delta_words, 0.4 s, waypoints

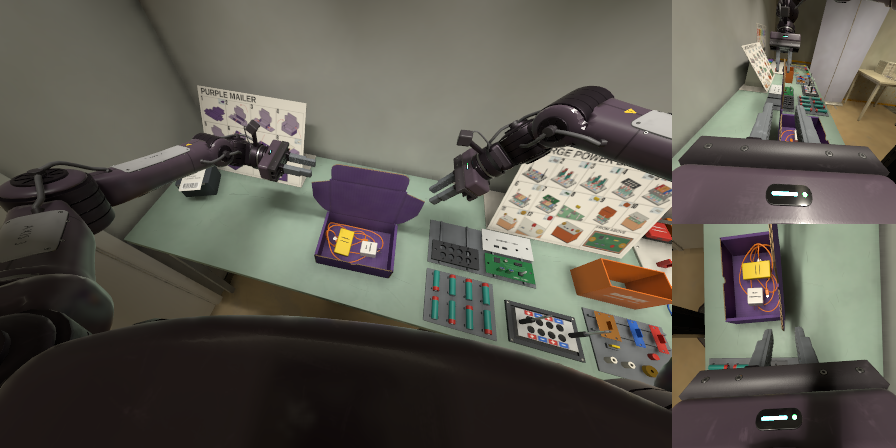R 262 465 374, -49 87 9, 22 2 98, 29. L -73 441 446, 97 8 -22, -22 -2 -98, 30. Base. Head 6 58. Camera 698, 0 86 52, 100 0 0

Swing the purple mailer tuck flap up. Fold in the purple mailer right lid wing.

R up 1 tipaway 0 L right 1 up 2 away 4 tipnear 1 tipright 4 B500500500 E500500
